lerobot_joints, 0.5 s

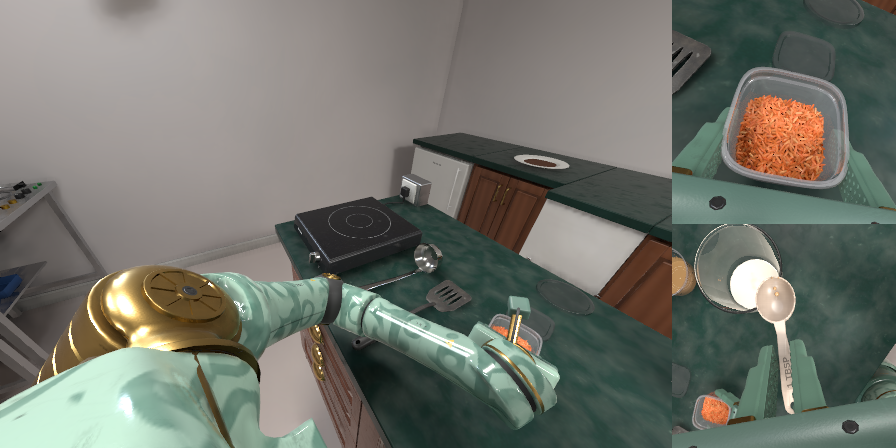R joints 138 23 -101 99 -115 128 79, 445 -127 371, 20 -28 -94, -81 -59 1, 12. L joints 54 25 -69 115 39 -118 -64, 536 103 101, 81 13 -58, 16 -99 0, 75. Torso joints 337. Base. Head 55 32. Camera 118 74 535, 49 69 -53, 82 -57 0
{"right_j1.pos": 137.5, "right_j2.pos": 22.6, "right_j3.pos": -101.3, "right_j4.pos": 98.8, "right_j5.pos": -114.8, "right_j6.pos": 128.2, "right_j7.pos": 78.8, "right_grip.pos": 11, "left_j1.pos": 54.0, "left_j2.pos": 24.8, "left_j3.pos": -68.9, "left_j4.pos": 115.0, "left_j5.pos": 39.4, "left_j6.pos": -118.4, "left_j7.pos": -64.1, "left_grip.pos": 68, "t1.pos": 337.3, "forward.pos": 0.0, "left.pos": 0.0, "turn_left.pos": 0.0, "pan.pos": 55.0, "tilt.pos": 32.0}

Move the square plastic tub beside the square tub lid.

{"right_j1.pos": 137.5, "right_j2.pos": 22.6, "right_j3.pos": -101.3, "right_j4.pos": 98.7, "right_j5.pos": -114.8, "right_j6.pos": 128.2, "right_j7.pos": 78.8, "right_grip.pos": 8, "left_j1.pos": 55.8, "left_j2.pos": 22.2, "left_j3.pos": -61.5, "left_j4.pos": 118.7, "left_j5.pos": 48.9, "left_j6.pos": -129.5, "left_j7.pos": -64.5, "left_grip.pos": 66, "t1.pos": 337.3, "forward.pos": 0.0, "left.pos": 0.1, "turn_left.pos": 0.0, "pan.pos": 54.9, "tilt.pos": 32.0}
